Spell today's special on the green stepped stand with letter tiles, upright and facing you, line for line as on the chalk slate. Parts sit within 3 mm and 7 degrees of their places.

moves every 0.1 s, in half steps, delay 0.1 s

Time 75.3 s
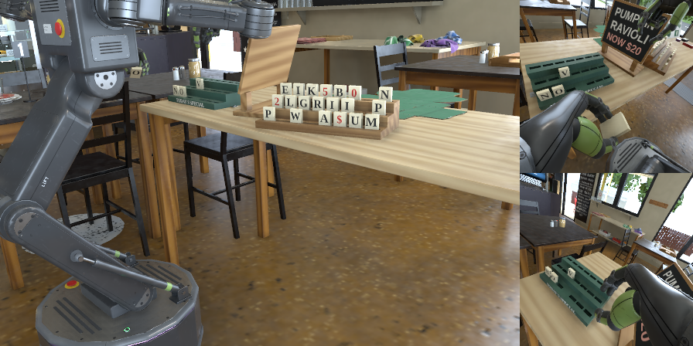C519 R450525685479590539543473586030t515524624i523569625m506569625r490540566l479539559e498507587 L389547702518572433408488462031t514478625i524432625m506432625r490457556l478459551e287490704

R500484527510478493500 L596446517491518476500
R500484527510480493500 L598456520489520480500
R499484525510480493500 L601464523489522483500
R499484525510478493500 L604472526488522487500
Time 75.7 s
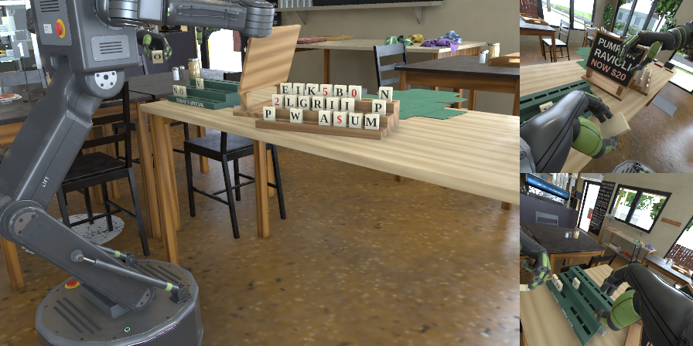C519 R450522691477588542528464589030t515524624i523569625m506569625r490540566l479539559e498506587 L410535707519563425403502477031t514478625i524432625m506432625r490457556l478459551e303503716

R500484527510480493500 L607476529486522491500e633544543
R502486528512480495500 L606482532485524495500t502481496
R500488527510480496500 L604486535485524498500
R499490523507484496500 L592490531486524500500
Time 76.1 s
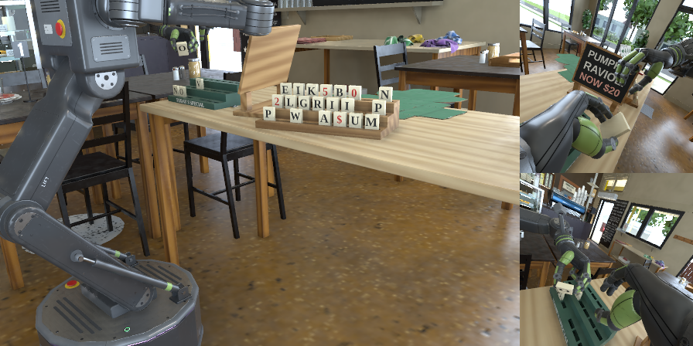C519 R450519698475586545511457589030t515524624i523569625m506569625r490540566l479539559e498505589 L433531714507553416400506495031t514478625i524432625m506432625r490457556l478459551e332513726

R499490517507486496500 L576494525489520502500
R500492508 L542496513494510503500
R500496500501498499500 L513498502
hold
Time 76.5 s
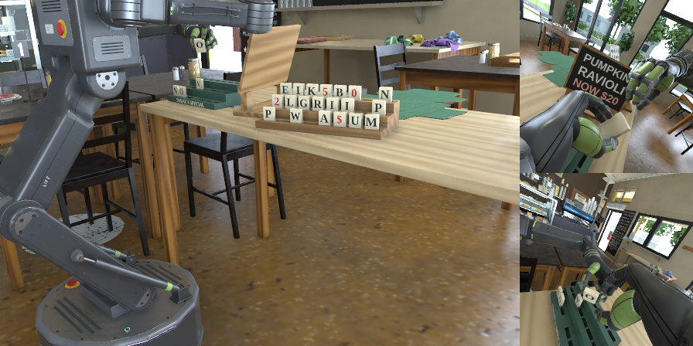C519 R451518702473585546503453588030t515524624i523569625m506569625r490540566l479539559e498504591 L446530719496547412400505507031t514478625i524432625m506432625r490457556l478459551e360514725

hold
hold
hold
hold
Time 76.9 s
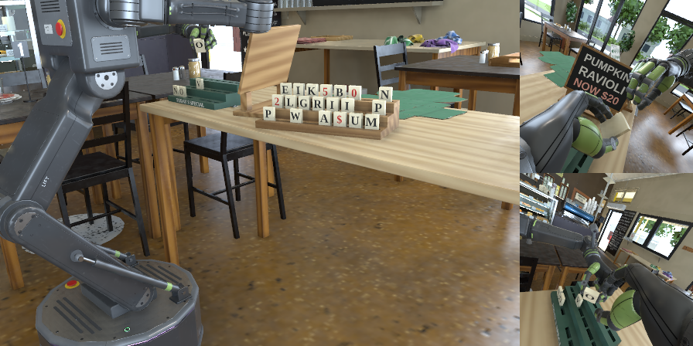C519 R450518702473585546503453588030t515524624i523569625m506569625r490540566l479539559e498504591 L445530719497547412400505506031t514478625i524432625m506432625r490457556l478459551e360514725

L499498496
hold
hold
hold
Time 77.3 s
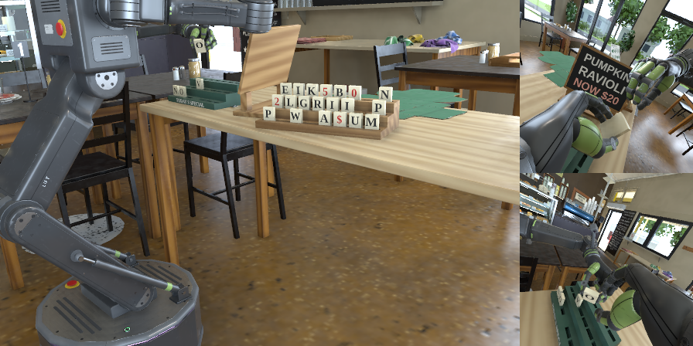C519 R450518702473585546503453588030t515524624i523569625m506569625r490540566l479539559e498504591 L445530719497547412400505506031t514478625i524432625m506432625r490457556l478459551e360514725

R486496508503500500500 Lt503481495m500509496
R474494519506500500500
R469502526506500500500
R475512529504502499500
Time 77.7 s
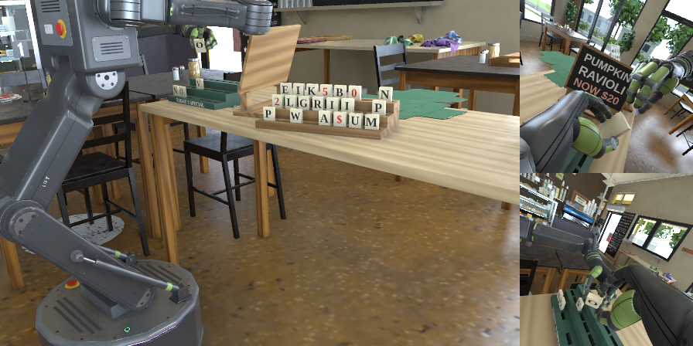C519 R447517705473584548503451587030t515524624i523569625m506569625r490540566l479539559e497505594 L446530719497547412400505506031t515478625i524432625m506432625r490457556l478459551e360514725

R485524528504502499500
R495530524
R501528516
R501520510
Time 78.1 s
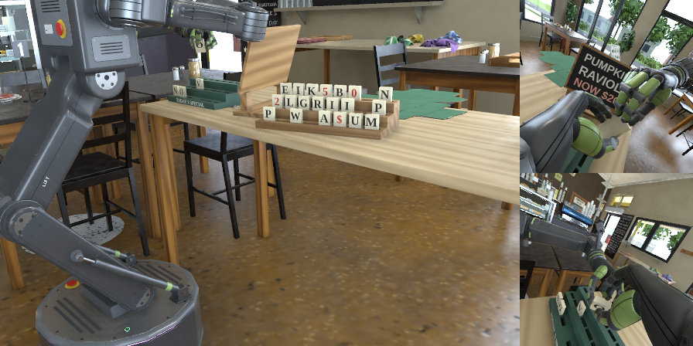C519 R444523711474583550503449586030t515524624i523569625m506569625r490540566l479539559e494509600 L445530719497547412400505506031t515478625i524432625m506432625r490457556l478459551e360514725

R500510503
hold
hold
hold
hold
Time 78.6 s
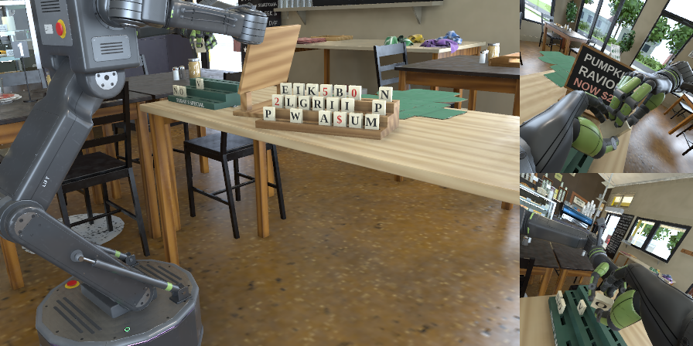C519 R444525713474583550503449586030t515524624i523569625m506569625r490540566l479539559e493511601 L445530719497547412400505506031t515478625i524432625m506432625r490457556l478459551e360514725

hold
R497496497
Lt500481495
hold
R500496497
hold
Rt500505500i500497500m500495500
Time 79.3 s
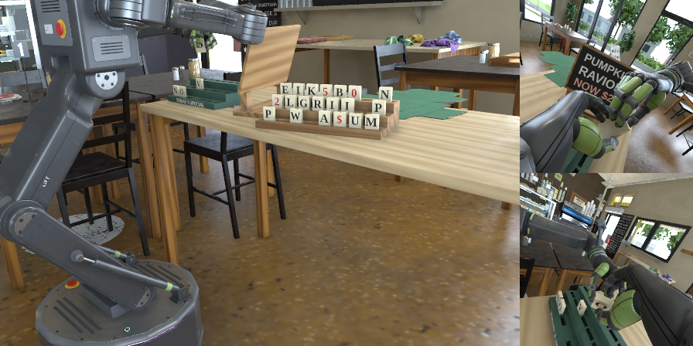C519 R444525713474583550503449586030t515524624i523569625m506569625r490540566l479539559e493511601 L445530719497547412400505506031t514477624i524432625m506432625r490457556l478459551e360514725

R501498499501498501500
R504498499503498503500t500505500i500497500m500495500
R504498499503498503500t500505500i500497500m500495500
Rt500504500i500497500m500495500
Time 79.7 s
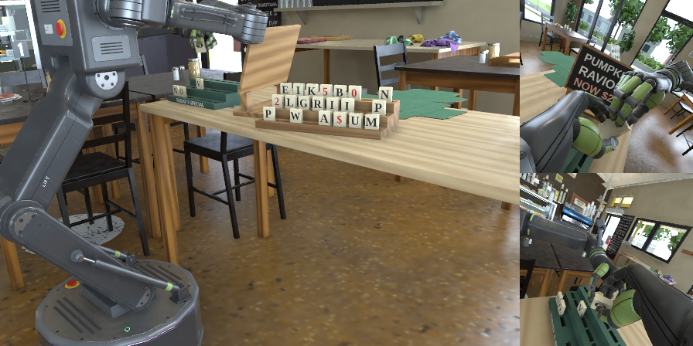C519 R444525713472582550503449586022t515529624i523566625m506565625r490540566l479539559e493511601 L445530719497547412400505506031t514477624i524432625m506432625r490457556l478459551e360514725

Rt500504500i500497500m500495500
R497498497t500505500i500497501m500495500
Rt499500500i500497501m500495500
Rt500499500i500496500m500495500 Lt503481496m500509497
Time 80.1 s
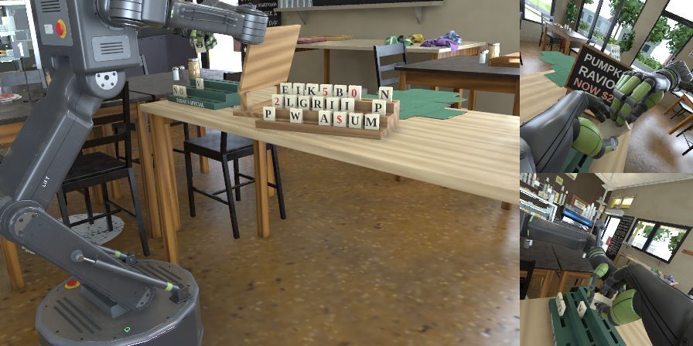C519 R445525713472582550503448586013t515533625i523563625m506559625r490540566l479539559e493511601 L445530719497547412400505506031t514477624i524432625m506432625r490457556l478459551e360514725

Ri500494500m500500499
Ri500494500m500501500
Ri500494500
Ri500493499
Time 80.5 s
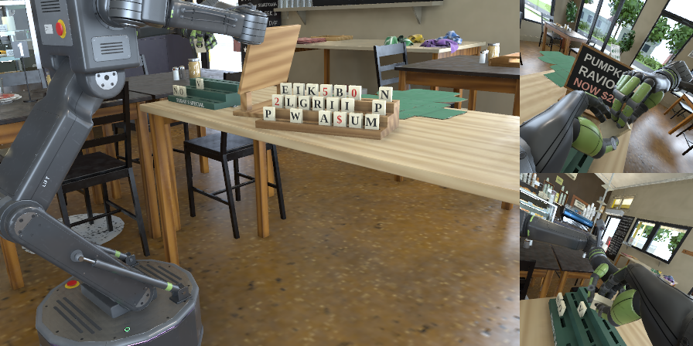C519 R444525713472582550503448585011t515531625i524557626m506557625r490540566l479539559e493511601 L445530719497547412400505506031t515478625i524432625m506432625r490457556l478459551e360514725

Rt500507499i500497499m500498499r500500499
Rt501515496i499495498m499494498r500500497l500500498
Rt502521493i498492496m499492496
Rt502520493i497490496m499492496r500500497l501500497
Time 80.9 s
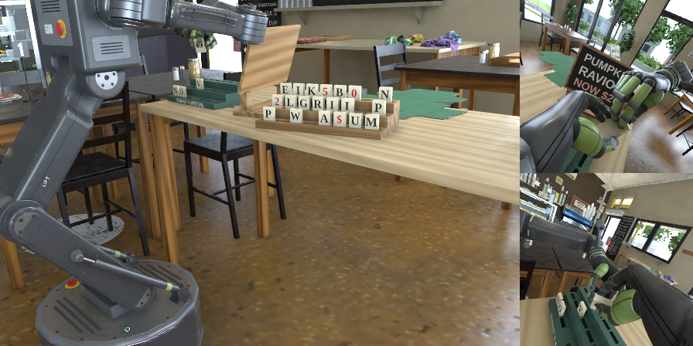C519 R444525713472582550503448585009t515532625i524555626m506557625r490540566l479539559e493511601 L445530719497547412400505506031t515478625i524432625m506432625r490457556l478459551e359514725

Rt502520493i497488496m500491496r500500497
Rl501501498 Lt501485497i499507499m500507498
Rr500500497l500500498 Lt500494499i500503499m500503499
Rr500500497l500500498 Lt500501500i500499500m500499500
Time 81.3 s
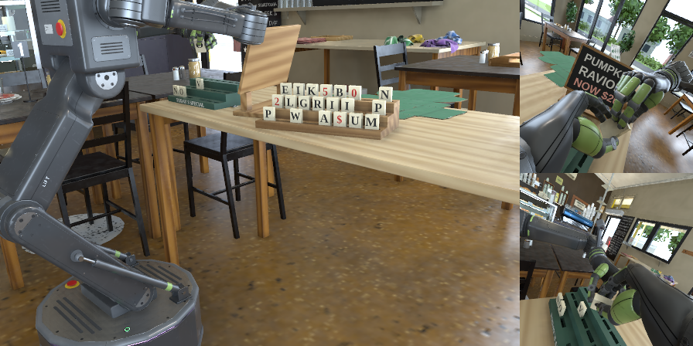C519 R444525713471582550503448585007t515534625i524555626m507556625r491540561l479540555e493511601 L445530719497547412400505506031t515478625i524432625m506432625r490457556l478459551e360514725

Lt500503500i500497500m500497500
Rr500501497l500501498 Lt500504500i500495500m500495500
Lt500508499i500490500m500490500r500501502l501502502
Lt500506499i500493500m500492500r500502506l501502505
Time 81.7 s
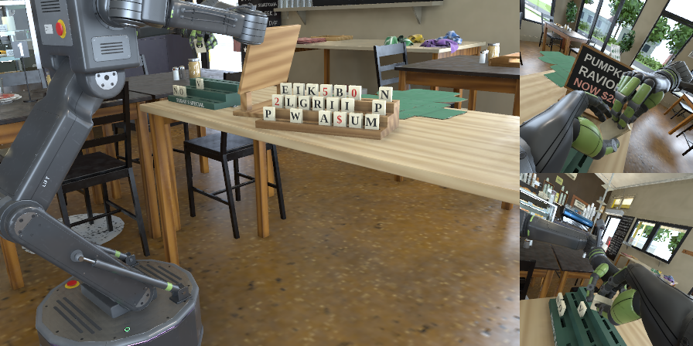C519 R444525713472582550503448585007t515534625i524555626m507556625r491540559l479540553e493511601 L445530719497547412400505506037t515481625i524429625m507429625r490457556l478459551e360514725

Rr499501499l500501498 Lt500503500m500495500r500501504l500501504
Li500499500m500499500r500501503l500501503
Lr500502504l500500502
Rt503520493r500501499
Ll501500502
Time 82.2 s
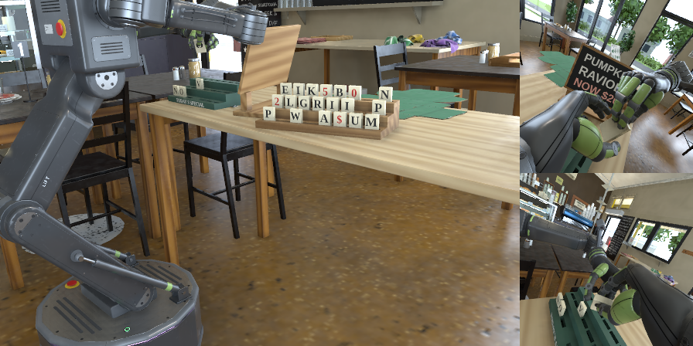C519 R444525713472582550503448586007t515534625i524555626m507556625r490541557l478541551e493511601 L445530719497547412400505506050t515486625i524422625m507421625r490459561l478461555e360514725

Lt500499500r500500502
L500494500l500500502
L501492507r500499501l500500502
L499486517r500499501
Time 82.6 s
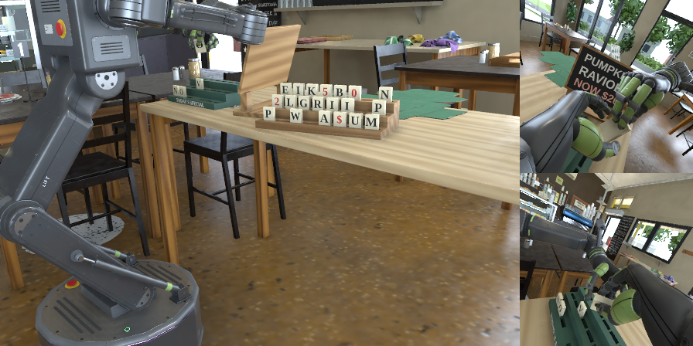C519 R444525713472582550503448585007t515534625i524555626m507556625r490542556l478541551e493511601 L446529720497547412400505506049t515485625i524422625m507421625r490461565l479461558e360514725

R500498497500502500500 L501482524
R501500499497506503500 L499480531506494503500
R503502500491514505500 L493480534513486505500
R505504506487522507500 L486480538517482506500
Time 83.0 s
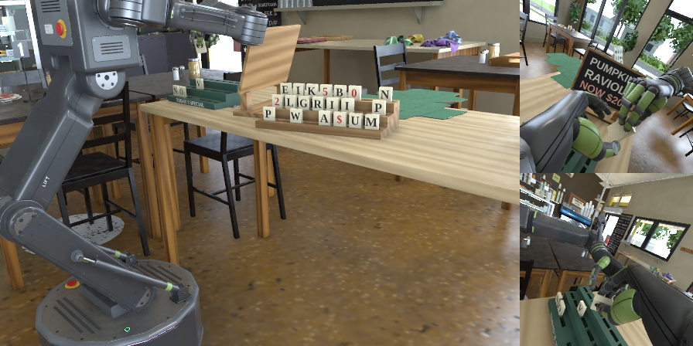C519 R445526713472582550507450586007t515534625i524555626m507556625r490542556l478541551e493512601 L446526726499549413400504503049t515485625i524422625m507421625r490460566l479461559e363511725

R505506512486526508500 L480486540521480508500e463470510
R508510520484526509500 L473492539521480508500
R510514526483528511500 L468498536519478509500
R512516530484528509500 L465504533519478509500
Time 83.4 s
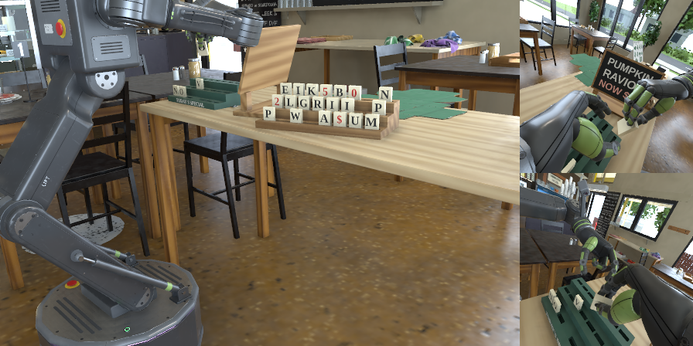C519 R447528717475586545526462589007t515534625i524555626m507556625r490542556l478541551e490513607 L441525735509562422401499488049t515485625i524422625m507421625r490460566l479461559e354505728

R512516530484528509500 L462508530520480506500
R513520532484528509500 L459512527520480506500
R512524533484528509500 L458518525519478509500
R510530531483528511500 L457522524519478509500
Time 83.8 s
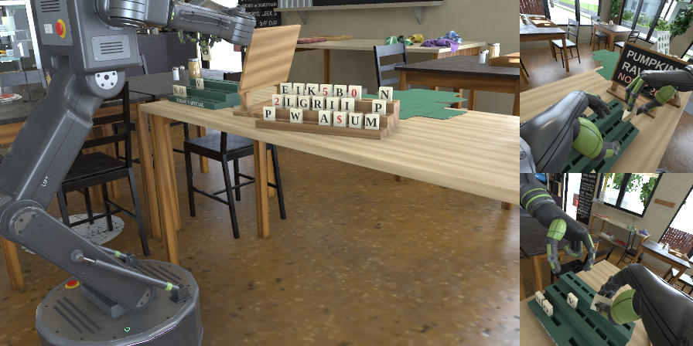C519 R449533724477589538547476585007t515534625i524555626m507556625r490542556l478541551e485512616 L433528743516573434404496472049t515485625i524422625m507421625r490460566l479461559e341504728

R510534529483528511500 L455524520521480508500
R509538524483528508500 L458526517521480508500
R506540519483528508500 L461528514519480509500e449488490
R504542513486526508500 L463532510519480509500
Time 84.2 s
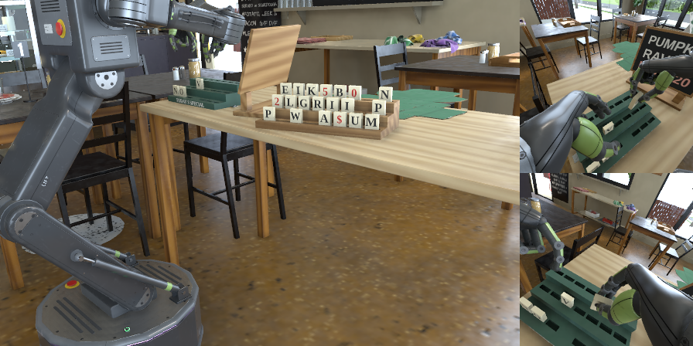C519 R451542731478593531566491575007t515534625i524555626m507556625r490542556l478541551e477512625 L424534749521583448410495456049t515485625i524422625m507421625r490460566l479461559e328502727

R503544506488522508500 L467532509521478508500
R501550501493514504500e485496514 L474534505519478509500
R501552499e497486508 L480532502518480508500
R501544499500502500500e500488503 L487528498517482506500
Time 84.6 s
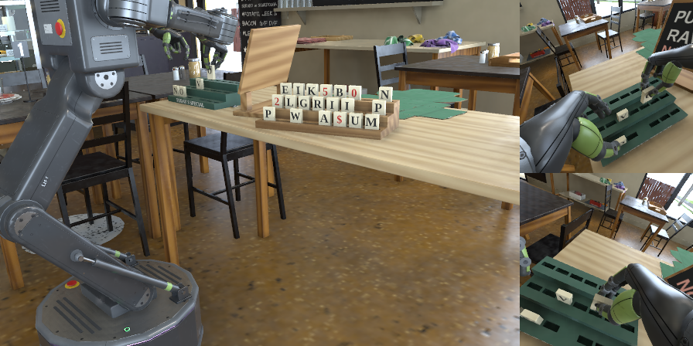C519 R452553733478594526575500566007t515534625i524555626m507556625r490542556l478541551e472513630 L417542751522591465419497441049t515485625i524422625m507421625r490460566l479461559e318501724

R502532496e500490503 L493522496515484505500
R500516497e497492506 L497512497510490505500
R500504497
L500498497
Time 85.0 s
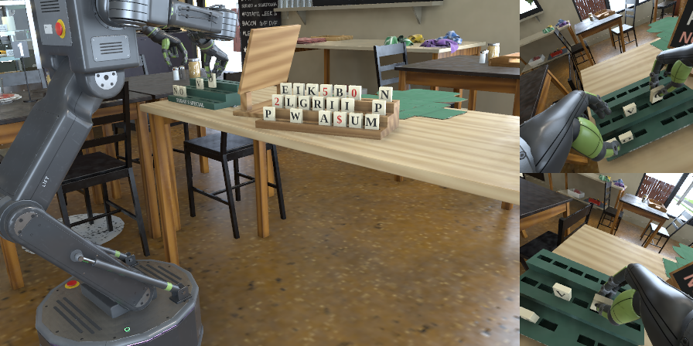C519 R452559733477594526576500565007t515534625i524555626m507556625r490542556l478541551e472510630 L416547752522594475425500434049t515485625i524422625m507421625r490460566l479461559e315500723

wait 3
L499496496
L499494496
hold
hold
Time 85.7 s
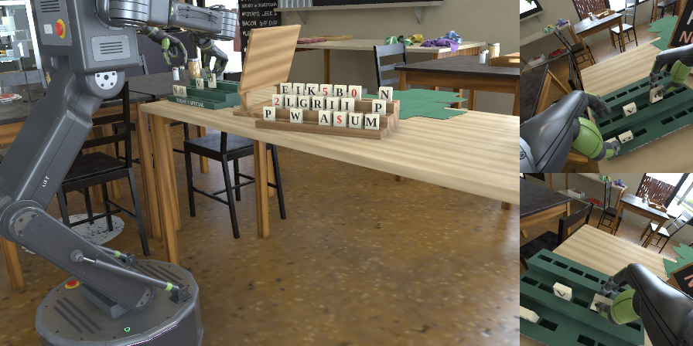C519 R452559733477594526576500565007t515534625i524555626m507556625r490542556l478541551e472510630 L416547752522594475425500434049t515485625i524422625m507421625r490460566l479461559e315500723

hold
R500498497t504520493i497488495r500501500
R500502494504502502500
R500508492506504503500
R503510492506504503500
R504508496
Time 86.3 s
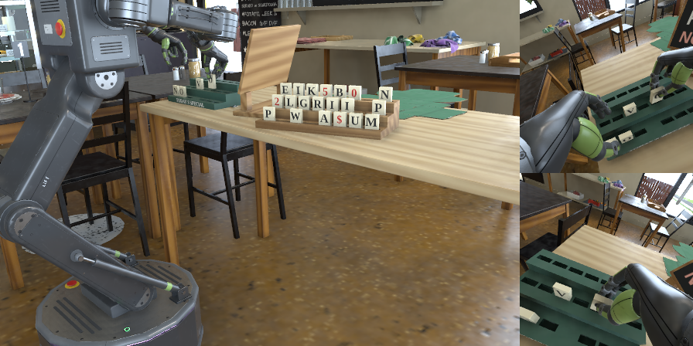C519 R452560732477593529577499564007t515534625i523555626m507556625r490543556l478541551e473511629 L416547752522594475425500434049t515485625i524422625m507421625r490460566l479461559e315500723

R501508499
R500508500
R499508499
R500508497
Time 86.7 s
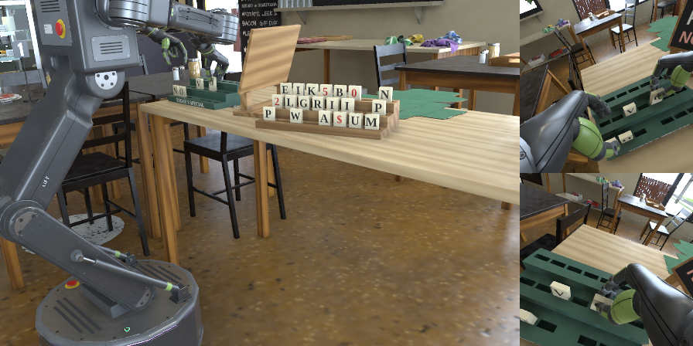C519 R452563732476592530577499564007t515534625i523555626m507556625r490543556l478541551e473513629 L416547752522594475425500434049t515485625i524422625m507421625r490460566l479461559e315500723

R499506496
R499502496
hold
hold
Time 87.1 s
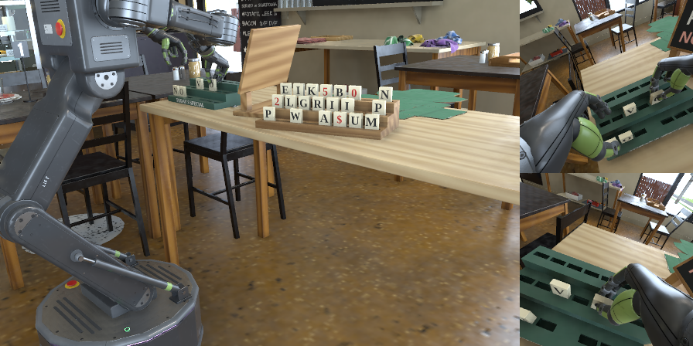C519 R452564732477592530577499564007t515534625i523555626m507556625r490543556l478541551e473514629 L416547752522594475425500434049t515485625i524422625m507421625r490460566l479461559e315500723

R500502497t502510497i499494498m499496498
R500504497t501500500i500499500m500499500
R500496497t500498500i500502500m500502500
R500482497t500496500i500504500m500504500
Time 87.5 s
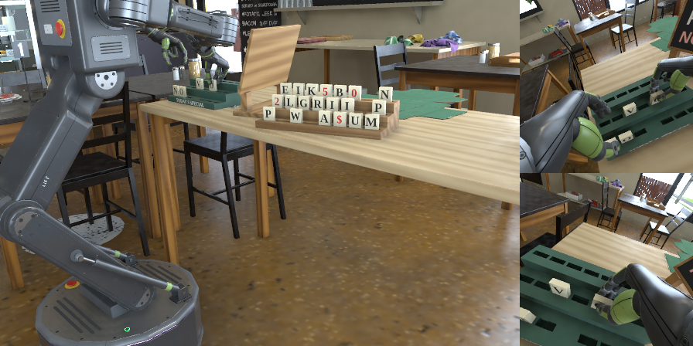C519 R452565732477592530577499564008t515533625i524556626m506556625r490543556l478541551e472514629 L416547752522594475425500434049t515485625i524422625m507421625r490460566l479461559e315500723

R500468497t500491499i501514499m500512499r500499502l500499501
R499458493t500490499i500514499m500512500r500498504l500498505 L502498493
R500448470499496499500t500495499i500510499r500499503l500499504 L513498479501498499500
R502442443499490499500t500499500r500499506l500499503 L525496463501496499500
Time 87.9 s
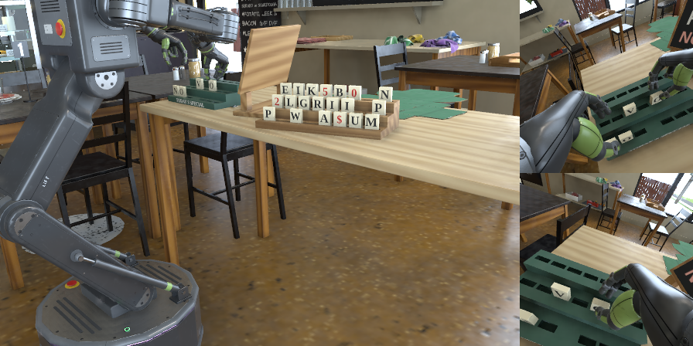C519 R452560732477592530577499564027t515525624i524566626m507566625r490542558l478540552e474511629 L416547751522594475425500434049t515485625i524422625m507421625r490460566l479461559e315500723

R507450417499488499500i500499500l500500502 L537496446500492500500
R505466400497490500500i500499500r500499505 L546496435500490500500
R505476394497490500500t500501500r500500502l501500502 L549498432500490500500
R504484393497488500500r500500502 L548498434501490499500e542502513
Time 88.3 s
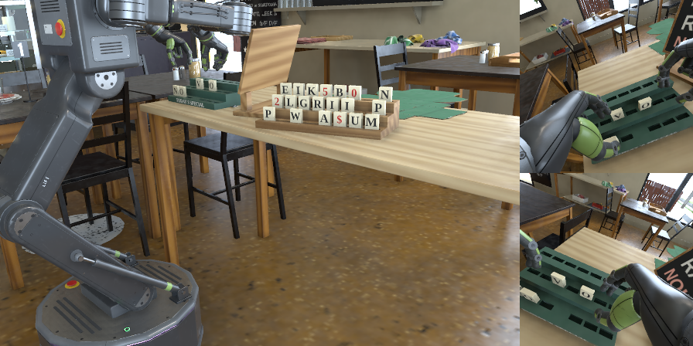C519 R453550716476593527572499569031t515524624i524569625m507569625r490541564l478540556e485506617 L423547741524594476429500430049t515485625i524422625m507421625r490460566l479461559e319501724

R504490393497488500500l500500502 L548498434501490499500
R504492393497488500500l500500502 L546496432500490500500
R502492391497488500500 L548498431500490500500
R504496393497488500500 L548498434500490500500
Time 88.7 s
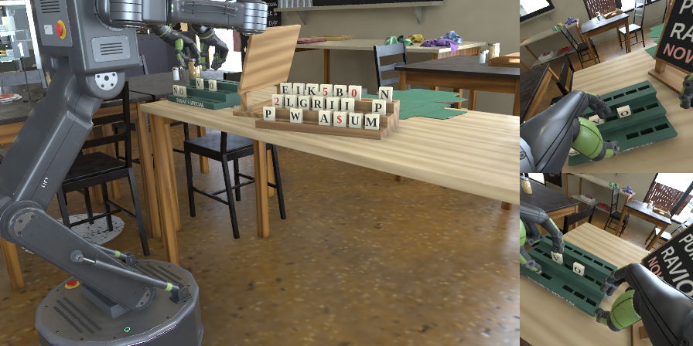C519 R454547693474593524566499575030t515524624i524569625m507569625r490541566l478539558e495505599 L434547727526594478434500425049t515485625i524422625m507421625r490460566l479461559e329502727

R503498404497490500500 L542498439500492500500
R501498422497492500500 L534498452500494500500
R500500456 L518498472
R499500484
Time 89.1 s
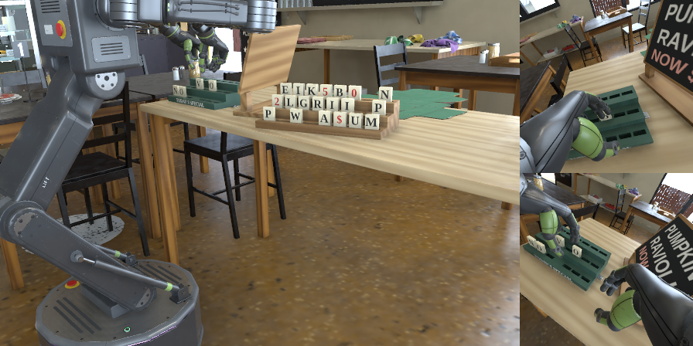C519 R455547672473594521561500579030t515524624i524569625m507569625r490541566l478539559e500504581 L443547714527594479439500421049t515485625i524422625m507421625r490460566l479461559e342505728

L497498500500500497500
hold
L499498499500500500500
hold
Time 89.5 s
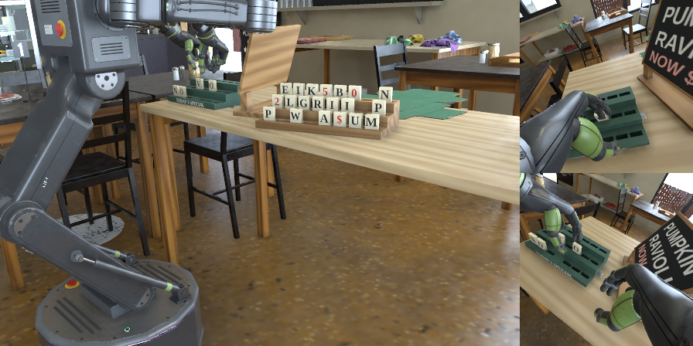C519 R455547671473594520560500580030t515524624i524569625m507569625r490541566l478539559e500504579 L444547714528594480440501420049t515485625i524422625m507421625r490460566l479461559e343506728

hold
B498495501
B495487502
B492477504
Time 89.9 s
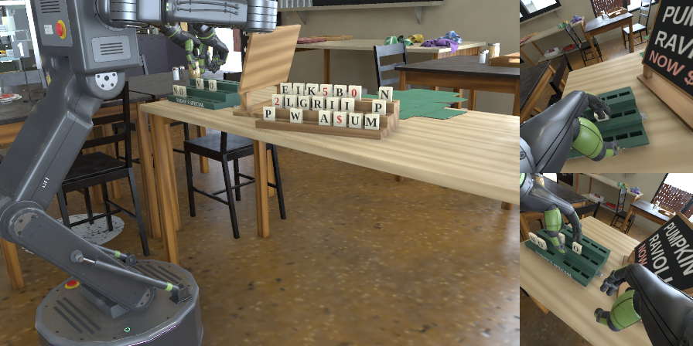C519 R455547671473594520560500580030t515524624i524569625m507569625r490541566l478539559e500504578 L444547713528594479440500420049t515485625i524422625m507421625r490460566l479461559e343506728

B489468506
B486460507
B483454508
B481448509
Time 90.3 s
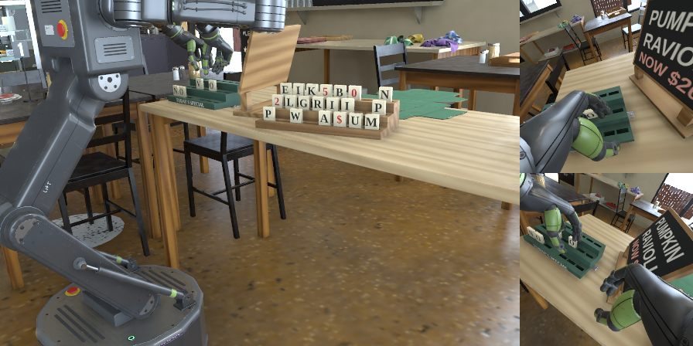C519 R460547659472594520559500581030t515524624i524569625m507569625r490541566l478539559e507504567 L448547701528594480441500419049t515485625i524422625m507421625r490460566l479461559e348505715

B480443511
B479439511
B478437511
B477436511
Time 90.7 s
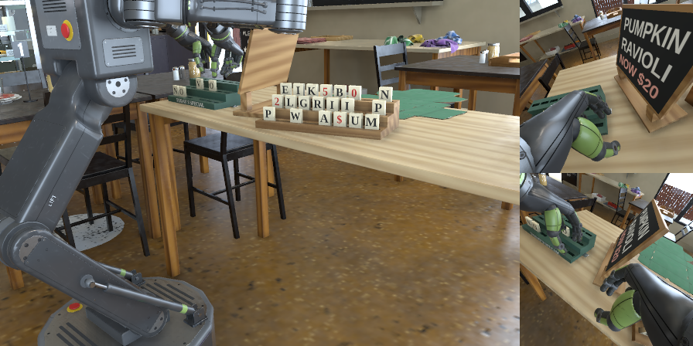C519 R469547638472594519556500583030t515524624i524569625m507569625r490541566l478539559e519504548 L456547680529594481443500418049t515485625i524422625m507421625r490460566l479461559e355505690

B478437512
B479439511
B480443510
B481448509
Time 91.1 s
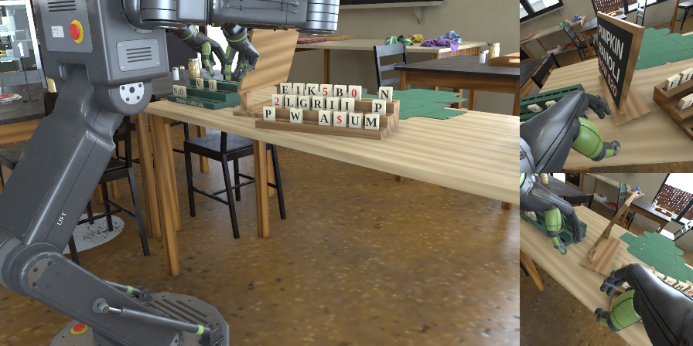C519 R481547614471594518554500584030t515524624i524569625m507569625r490541566l478539559e533504527 L466547656529594482446501416049t515485625i524422625m507421625r490460566l479461559e364506662

B483453509
B486460508
B489469506
B492478504
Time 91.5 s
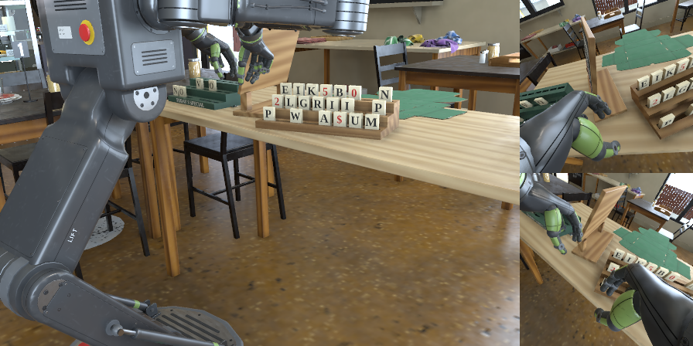C519 R490547596470594518551500586030t515524624i524569625m507569625r490541566l478539559e545504511 L475547638529594483449501414049t515485625i524422625m507421625r490460566l479461559e372506642

B495486502
hold
hold
hold
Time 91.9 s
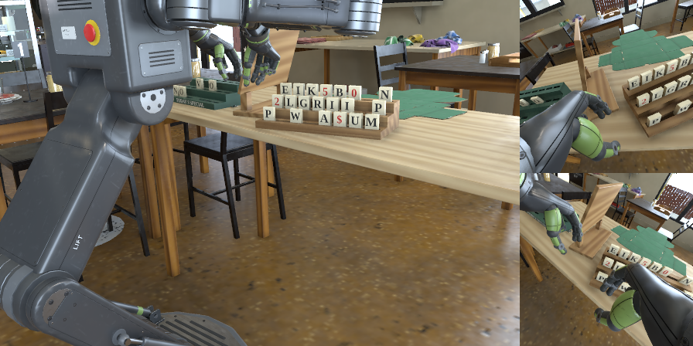C519 R493547591470594517551500586030t515524624i524569625m507569625r490541566l478539559e548504506 L477547632530594483449501414049t515485625i524422625m507421625r490460566l479461559e375506635

hold
hold
hold
hold
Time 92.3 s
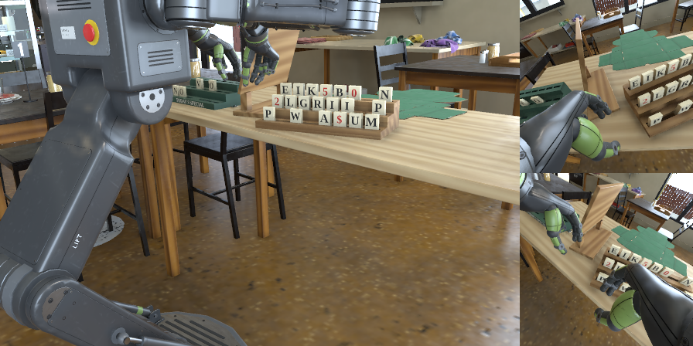C519 R492547592471594517551500586030t515524624i524569625m507569625r490541566l478539559e548504506 L477547633530594483449500414049t515485625i524422625m507421625r490460566l479461559e375506636

hold
R501498501 Lt500499500i500501500m500501500
R514498517 Lt500495500i500505500m500505500
R530498538
